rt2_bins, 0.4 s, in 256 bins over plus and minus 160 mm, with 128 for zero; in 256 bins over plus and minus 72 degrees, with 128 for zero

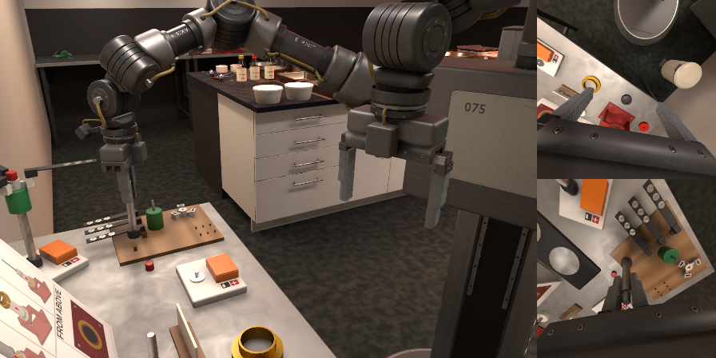R 512 -614 151, 0 0 -100, -78 -62 0, 15. L 452 -71 281, 0 0 -100, 0 100 0, 110. Base. Camera 927 132 522, -70 -60 -39, -65 76 0

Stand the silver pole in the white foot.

0 123 193 150 128 127 173 255 128 128 128 128 128 128 0 128 128 128
